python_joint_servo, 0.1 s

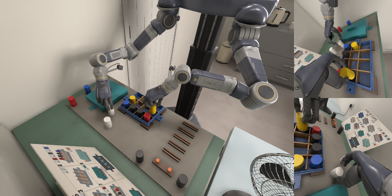R joints 39 51 -51 67 64 -75 -45, 592 -211 91, 0 1 -100, 61 79 0, 40, tips 15 19 124, 24 74 125, 6 74 126, -10 40 66, -21 38 59. L joints 32 64 -89 100 54 -59 18, 461 -12 114, 0 0 -100, -62 79 0, 28, tips 15 -24 124, 23 -67 126, 6 -67 125, -10 -43 56, -22 -42 51. Torso joints 598. Base. Camera 888 269 656, -57 -43 -70, -62 79 2
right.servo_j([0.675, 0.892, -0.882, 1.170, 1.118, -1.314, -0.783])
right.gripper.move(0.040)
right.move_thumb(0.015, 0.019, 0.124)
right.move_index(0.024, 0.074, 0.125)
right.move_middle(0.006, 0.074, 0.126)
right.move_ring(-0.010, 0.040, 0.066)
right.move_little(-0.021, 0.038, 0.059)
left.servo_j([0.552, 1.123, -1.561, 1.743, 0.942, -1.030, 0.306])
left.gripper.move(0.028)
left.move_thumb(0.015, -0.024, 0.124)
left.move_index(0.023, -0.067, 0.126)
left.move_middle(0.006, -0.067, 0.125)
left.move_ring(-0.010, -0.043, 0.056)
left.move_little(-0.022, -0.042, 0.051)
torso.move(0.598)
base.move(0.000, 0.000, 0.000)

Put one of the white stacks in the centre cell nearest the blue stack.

right.servo_j([0.676, 0.869, -0.885, 1.151, 1.109, -1.290, -0.812])
right.gripper.move(0.025)
right.move_thumb(0.015, 0.026, 0.124)
right.move_index(0.023, 0.066, 0.125)
right.move_middle(0.006, 0.066, 0.126)
left.servo_j([0.563, 1.088, -1.587, 1.730, 0.901, -0.996, 0.297])
left.gripper.move(0.013)
left.move_thumb(0.016, -0.037, 0.121)
left.move_index(0.023, -0.061, 0.124)
left.move_middle(0.006, -0.062, 0.124)
left.move_ring(-0.010, -0.042, 0.056)
left.move_little(-0.021, -0.041, 0.051)
